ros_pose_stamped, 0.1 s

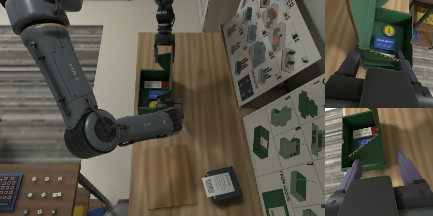R 363 -189 954, 1 76 -64, 100 -2 0, 74. L 348 56 946, -1 -76 -64, -100 2 0, 69. Base. Camera 316 -733 1831, 2 51 -86, 100 -1 1
right_pose: {position: {x: 0.3626, y: -0.1888, z: 0.9544}, orientation: {x: -0.648, y: -0.634, z: -0.300, w: 0.297}}
right_gripper: {position: 0.0741}
left_pose: {position: {x: 0.3479, y: 0.0565, z: 0.9461}, orientation: {x: 0.635, y: -0.647, z: 0.296, w: 0.301}}
left_gripper: {position: 0.0685}
base: {forward: 0.0000, left: 0.0000, turn_left: 0.000}

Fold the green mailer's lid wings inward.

right_pose: {position: {x: 0.3575, y: -0.1615, z: 0.9544}, orientation: {x: -0.649, y: -0.633, z: -0.301, w: 0.296}}
right_gripper: {position: 0.0541}
left_pose: {position: {x: 0.3479, y: 0.0563, z: 0.9463}, orientation: {x: 0.635, y: -0.647, z: 0.295, w: 0.301}}
left_gripper: {position: 0.0586}
base: {forward: -0.0002, left: -0.0002, turn_left: 0.000}
